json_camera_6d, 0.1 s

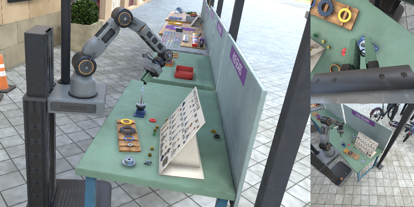R -59 -137 1800, -62 76 -17, -63 -36 69, 13. Base. Camera 1617, 11 -92 -37
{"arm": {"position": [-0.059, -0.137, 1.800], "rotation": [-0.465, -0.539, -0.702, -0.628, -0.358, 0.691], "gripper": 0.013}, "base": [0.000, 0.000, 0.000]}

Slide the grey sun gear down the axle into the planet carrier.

{"arm": {"position": [-0.061, -0.135, 1.797], "rotation": [-0.465, -0.543, -0.699, -0.624, -0.359, 0.694], "gripper": 0.010}, "base": [0.000, 0.000, 0.000]}
